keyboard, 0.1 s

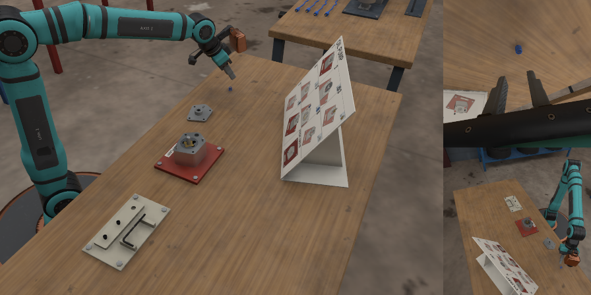R 36 733 1248, 47 86 20, -41 1 91, 32. Camera 815, 1 66 75, 100 -1 0

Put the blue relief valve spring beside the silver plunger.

> f3 w1
